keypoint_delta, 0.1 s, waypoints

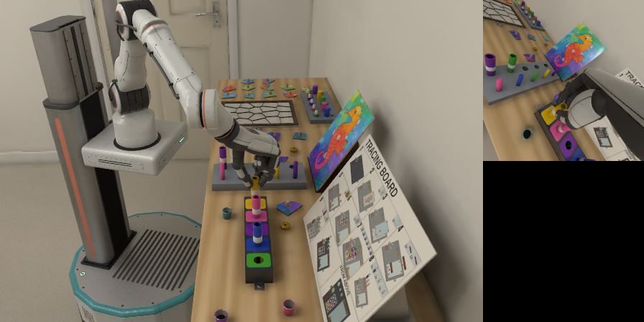R 21 645 967, 3 100 3, 86 -4 51, 10, tips 21 51 176, 34 82 178, 9 83 177, -15 61 79, -31 60 72. Base. Camera 766, -1 52 86, 100 2 0

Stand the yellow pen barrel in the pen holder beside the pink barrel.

R499503500510500506492501495t505523492i497486495m499488494r500501500l501499501 B500500500
